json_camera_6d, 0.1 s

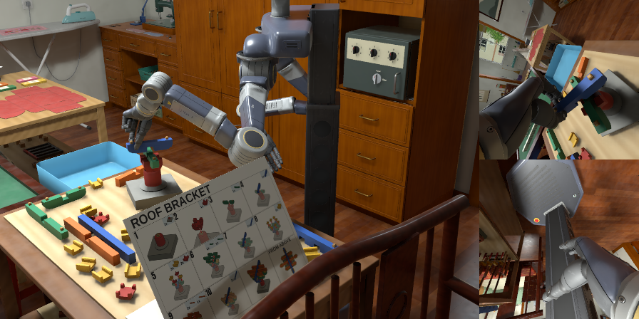R 111 -2 2112, 27 49 -83, 37 74 56, 96, tips 15 -12 123, 21 106 124, 4 106 125, -13 107 122, -28 104 102. L -316 -47 1662, -29 92 26, 37 36 -86, 14, tips 15 -32 124, 23 -61 126, 6 -62 125, -10 -42 56, -22 -42 51. Base. Camera 1606, -3 -92 -40
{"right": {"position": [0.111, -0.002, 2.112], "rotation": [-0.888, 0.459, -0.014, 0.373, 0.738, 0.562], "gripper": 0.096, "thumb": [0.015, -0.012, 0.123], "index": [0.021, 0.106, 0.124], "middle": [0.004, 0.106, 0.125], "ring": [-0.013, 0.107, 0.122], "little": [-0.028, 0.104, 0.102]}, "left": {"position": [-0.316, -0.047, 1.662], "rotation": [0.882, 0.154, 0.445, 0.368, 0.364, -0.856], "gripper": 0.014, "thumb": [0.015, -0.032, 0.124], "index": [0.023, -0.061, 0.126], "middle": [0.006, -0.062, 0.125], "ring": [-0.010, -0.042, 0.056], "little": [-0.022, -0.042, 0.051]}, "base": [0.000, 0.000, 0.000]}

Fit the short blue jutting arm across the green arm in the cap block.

{"right": {"position": [0.111, -0.002, 2.112], "rotation": [-0.888, 0.459, -0.014, 0.373, 0.738, 0.562], "gripper": 0.096, "thumb": [0.015, -0.012, 0.123], "index": [0.021, 0.106, 0.124], "middle": [0.004, 0.106, 0.125], "ring": [-0.013, 0.107, 0.122], "little": [-0.028, 0.104, 0.102]}, "left": {"position": [-0.315, -0.045, 1.662], "rotation": [0.884, 0.138, 0.447, 0.372, 0.371, -0.851], "gripper": 0.000, "thumb": [0.018, -0.057, 0.115], "index": [0.021, -0.048, 0.121], "middle": [0.006, -0.051, 0.121], "ring": [-0.010, -0.042, 0.056], "little": [-0.022, -0.042, 0.051]}, "base": [0.000, 0.000, 0.000]}
